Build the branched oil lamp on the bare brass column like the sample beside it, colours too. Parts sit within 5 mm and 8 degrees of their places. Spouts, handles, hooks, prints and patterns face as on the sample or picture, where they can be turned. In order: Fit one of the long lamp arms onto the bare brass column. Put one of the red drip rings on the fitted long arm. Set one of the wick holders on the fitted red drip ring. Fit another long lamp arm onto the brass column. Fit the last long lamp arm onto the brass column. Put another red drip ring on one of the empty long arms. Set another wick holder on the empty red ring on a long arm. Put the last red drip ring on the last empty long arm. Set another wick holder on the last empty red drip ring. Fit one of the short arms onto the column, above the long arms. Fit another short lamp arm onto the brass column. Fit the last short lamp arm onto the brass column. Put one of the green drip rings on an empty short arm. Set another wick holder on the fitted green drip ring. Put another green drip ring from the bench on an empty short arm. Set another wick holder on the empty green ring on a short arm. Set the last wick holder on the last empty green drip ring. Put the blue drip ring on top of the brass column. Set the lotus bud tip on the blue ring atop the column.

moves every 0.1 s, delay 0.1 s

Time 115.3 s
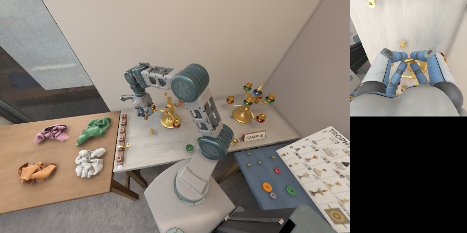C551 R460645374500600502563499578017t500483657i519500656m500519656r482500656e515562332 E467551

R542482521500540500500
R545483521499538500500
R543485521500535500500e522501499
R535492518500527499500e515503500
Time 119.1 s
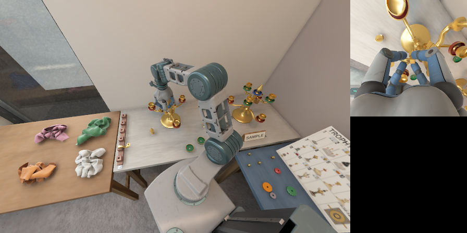C551 R488647388503600504600496506023t500480657i522500657m500522657r479500656e529561332 E467551

Rt500487499i511500500m500510500r489500500
Rt500493500i505500501m500504501r495500501
R500498500t500499501i500500501
R500490501t500502501
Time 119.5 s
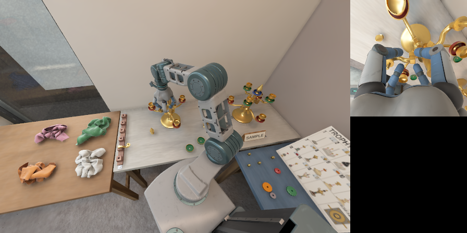C551 R488647388503600503600496506044t500468657i532500657m500531657r469500657e529561332 E467551

R499481500500499500500m500499500
R493473495500492500500
R484469488500483500500
R470475478500472500500
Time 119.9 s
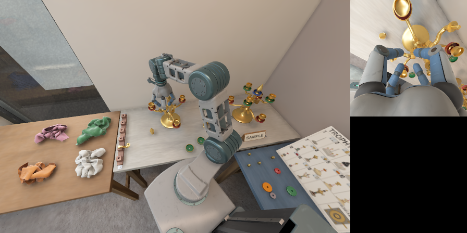C551 R486638387503600504599497514041t500470658i530500658m500530658r470500657e529559330 E467551

R458486469500464500500
R454495466500459499500
R455501467500457499500
R458504469499457500500
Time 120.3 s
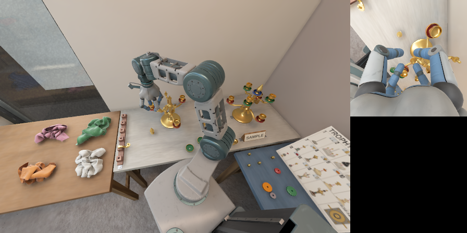C551 R469633374501600505577496563041t500470658i530500658m500530658r470500657e525557327 E467551

R460506470499457500500
R461507471500457500500e482506497
R461507471500457501500
R462508471500457501500
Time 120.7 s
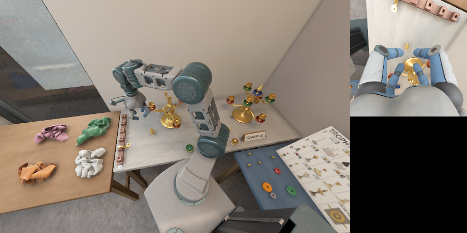C551 R451635361498600505524496597041t500470658i530500658m500530658r470500657e517558326 E467551

R460510471500457501500
R459512469500457501500
R459515468500457501500
R459521468500458501500
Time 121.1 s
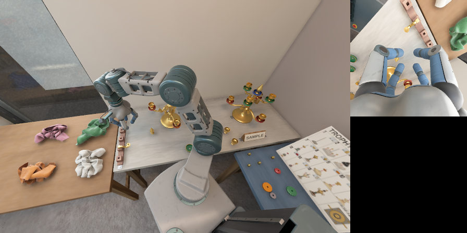C551 R434640348495600503461496592041t500470658i530500658m500530658r470500657e506560325 E467551

R461526469500462501500
R471526476500471501500
R482523484499481501500e483513499
R492516493499491501500
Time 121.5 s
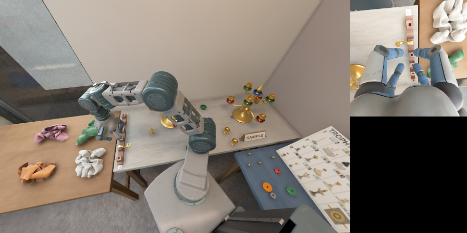C551 R420650337494600500421496562041t500470658i530500658m500530658r470500657e493564325 E467551

R498509499
R500503500500500501500
hold
hold
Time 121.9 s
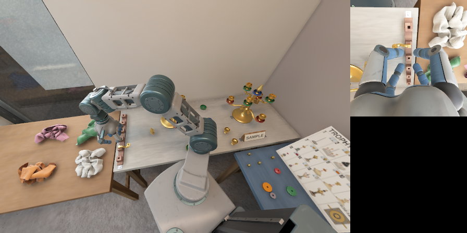C551 R418654335493600499418495558041t500470658i530500658m500530658r470500657e490567325 E467551

hold
hold
R500509500
R500521500
R501534500
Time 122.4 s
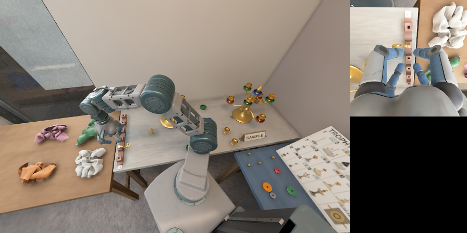C551 R418655336493600499419495558041t500470658i530500658m500530658r470500657e490568325 E467551

R501542500
R501544500
R500541500
R500530500
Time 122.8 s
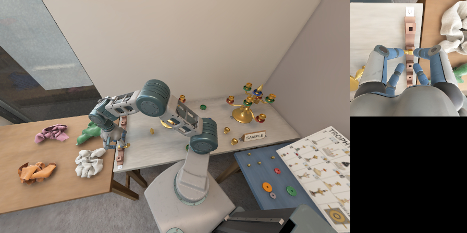C551 R418672336493600499418495558041t500470658i530500658m500530658r470500657e485573325 E467551

R500520500e497511500
R501510500
hold
hold
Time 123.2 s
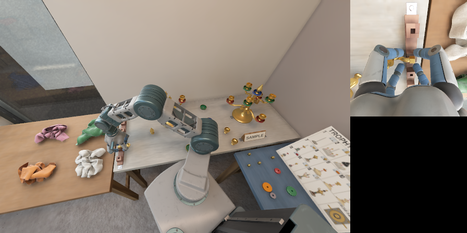C551 R418682336493600499419495558041t500470658i530500658m500530658r470500657e482578326 E467551

hold
Rt500506500i494500500m500495500r505500500
hold
Rt500506500i494500500m500495500r505500500
Rt500506500i494500500m500495500r505500500
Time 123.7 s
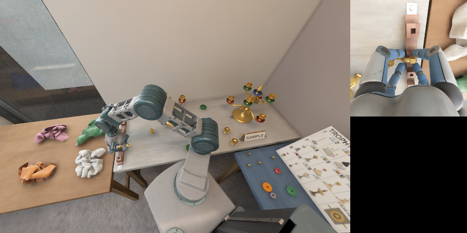C551 R418682336493600499419495558033t500475658i526500658m500527658r473500657e483577326 E467551

Rt500506500i494500500m500495500r505500500
Rt500506500i494500499m500495500r505500500
Rt500501500i499500499m500499500r505500500
Rt500502499i497500499m500498499r501500500
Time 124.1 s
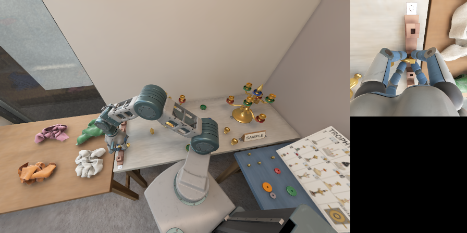C551 R418681335493600499419495558023t500481658i521500658m500522658r479500658e483577326 E467551

Rt500508496i487500494m500488494r510500495
Rt500515492i477500488m500478488r519500489
Rt500519489i471500483m500472484r526500484
Rt500518490i473500484r525500485
R499496501t500512494i481500490m500481490r517500491
R499489501
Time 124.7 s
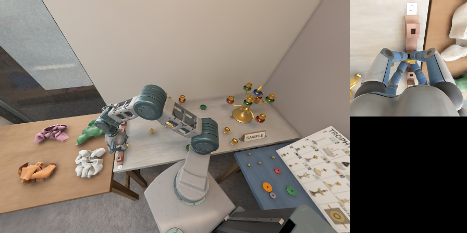C551 R418681335493600499419495558018t500483657i519500657m500520657r482500656e483577326 E467551

R500481501t500513494i480500490m500480490r518500491
R501474501t500515493i477500488m500477488r521500489
R511468504500501500500t500516492i475500486m500475486r523500487
R526463509500502499500t500515492i477500487m500477487r521500488
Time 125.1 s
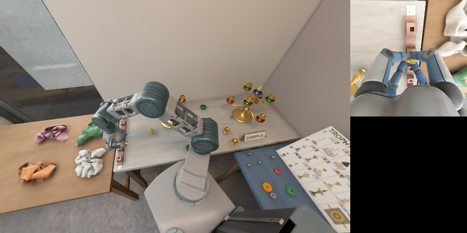C551 R419673336493600499419495558018t500483657i519500657m500520657r482500657e485574326 E467551

R541461515500504498500t500513493i480500489m500480489r518500490
R551463519500505498500t500514492i477500487m500477488r521500488
R555467520500505498500t500516491i475500485m500475486r523500486
R557470521500505498500t500517491i474500485m500473485r525500486
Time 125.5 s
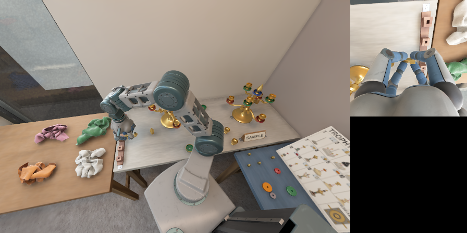C551 R437657342494600499422496563018t500483657i519500657m500520657r482500657e501564325 E467551

R556471524500506498500
R555471527500506498500
R553470531500506498500
R551470533500506498500
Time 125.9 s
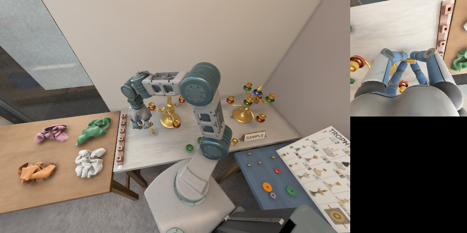C551 R460645353496600500428497569018t500484657i519500657m500520657r482500657e522556322 E467551

R549470536500507498500
R547470539500507498500e522499498
R545470542500506499500e517502502
R544471543500506499500
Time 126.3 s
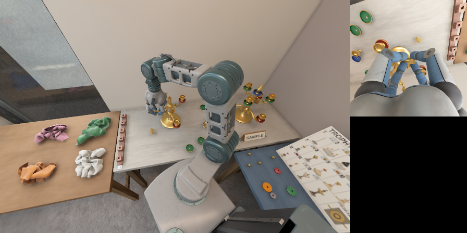C551 R481632368497600500435498576018t500484657i519500657m500520657r482500657e534553320 E467551

R543476544500506499500
R541485545500505499500
R537500540500505499500
R529519531501504499500
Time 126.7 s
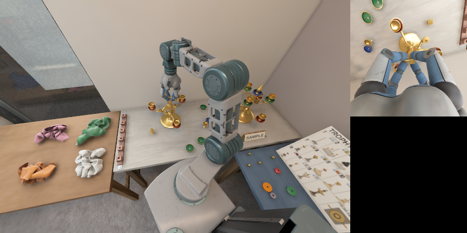C551 R499623387498600500441499581018t500484657i519500657m500520657r482500657e539555325 E467551

R518529521501503499500
R509530511
R503524504501501500500
R501514501501501500500
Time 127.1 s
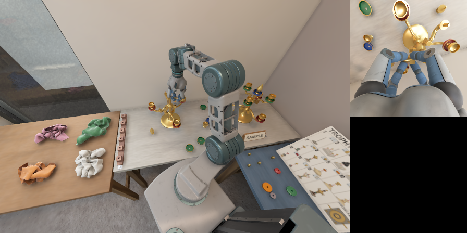C551 R507635394498600500444499583018t500484657i519500657m500520657r482500657e540557330 E467551

R500506499
Rr525500485
hold
R500499500
hold
